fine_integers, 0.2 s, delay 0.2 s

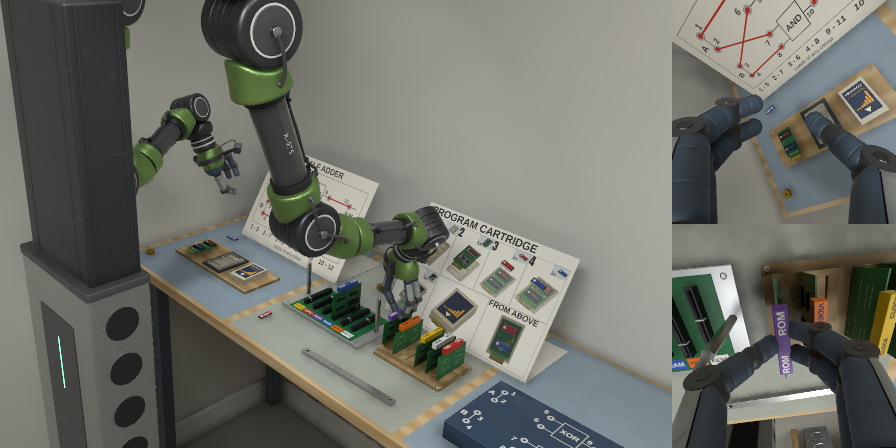R 528 -218 903, 0 -7 -100, -1 -100 7, 5, tips 0 -12 144, 12 10 146, -12 10 146. L 465 327 1073, 65 13 -75, -50 -67 -56, 37, tips 0 28 146, 12 -26 147, -12 -26 147. Base. Camera -629 -1091 1754, 66 63 -41, 70 -71 5
52824,-21807,90295,30688,-218,32,509,0,-1191,14352,1152,1036,14586,-1151,1021,14616,46511,32699,107345,-24139,9965,-8268,3675,0,2760,14559,1152,-2624,14659,-1152,-2625,14659,0,0,0

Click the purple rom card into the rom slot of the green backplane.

52099,-20609,100067,30746,-251,4579,0,0,1983,12298,1151,-1515,13201,-1151,-1682,13115,46503,32722,107336,-24136,9962,-8276,3657,0,2803,14513,1151,-2621,14623,-1151,-2621,14623,7,9,0
